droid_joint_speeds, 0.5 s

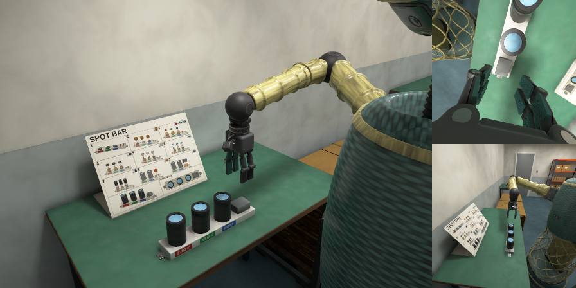R joints 111 58 72 135 -82 -85 5, 519 -205 976, -1 -4 -100, 94 -35 1, 58. Torso joints 617. Base. Camera 111 634 1496, 47 -78 -41, -86 -51 0

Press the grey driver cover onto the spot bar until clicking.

[0.03, 0.04, 0.08, 0.00, 0.08, -0.01, -0.04, 0.48, 0.003, 0.000, 0.000, 0.000]
